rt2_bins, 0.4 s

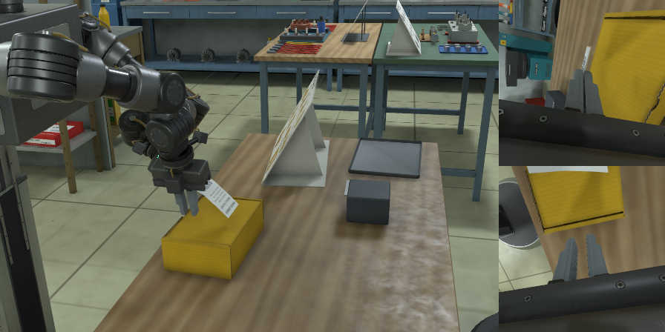R 520 -188 177, 3 27 -96, 100 -10 0, 14. L 501 -58 186, 82 -29 -49, -50 5 -86, 0. Base. Camera 896 -1258 726, -20 90 -37, 98 21 -3

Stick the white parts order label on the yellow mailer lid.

0 128 128 128 128 128 128 222 127 128 129 128 128 128 255 128 128 128
